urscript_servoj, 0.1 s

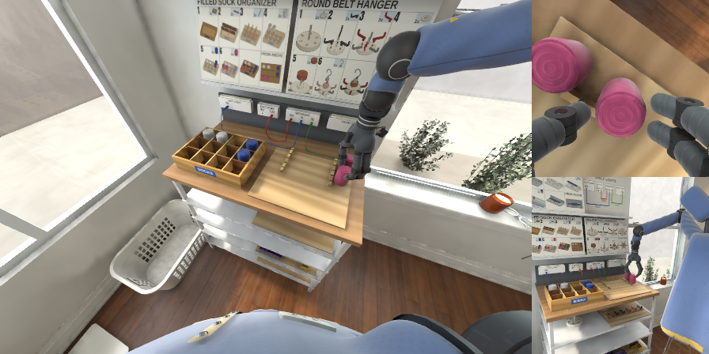R joints 133 49 -132 127 -68 17 -26, 608 -304 89, 0 0 -100, -99 -14 0, 56, tips 0 -40 177, 15 38 178, -15 38 178. Torso joints 571. Camera 135 -6 547, 68 0 -73, 0 -100 0
servoj([2.3234, 0.8470, -2.3012, 2.2173, -1.1934, 0.2942, -0.4593])
rq_move(161)
set_thumb([0.000, -0.040, 0.177])
set_index([0.015, 0.038, 0.178])
set_middle([-0.015, 0.038, 0.178])
set_torso([0.571])

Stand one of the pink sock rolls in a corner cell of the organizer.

rq_move(173)
set_thumb([0.000, -0.036, 0.177])
set_index([0.015, 0.035, 0.179])
set_middle([-0.015, 0.033, 0.178])
